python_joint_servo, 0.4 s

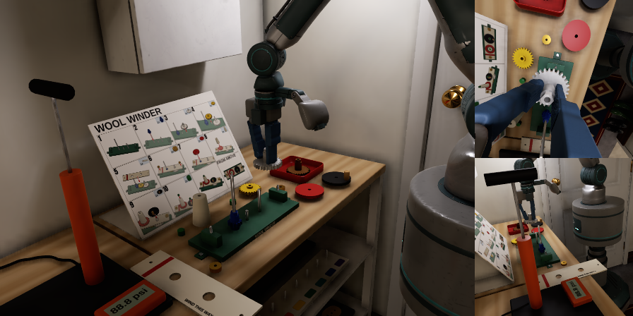R joints -21 23 116 -1 40 -66, 470 168 146, 0 -1 -100, -100 5 0, 19. Torso joints 150. Base. Camera -129 870 517, 66 -65 -37, -71 -70 -6
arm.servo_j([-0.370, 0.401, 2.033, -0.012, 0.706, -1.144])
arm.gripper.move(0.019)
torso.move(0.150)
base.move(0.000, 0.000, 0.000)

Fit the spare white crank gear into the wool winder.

arm.servo_j([-0.469, 0.470, 2.024, 0.005, 0.645, -1.139])
arm.gripper.move(0.009)
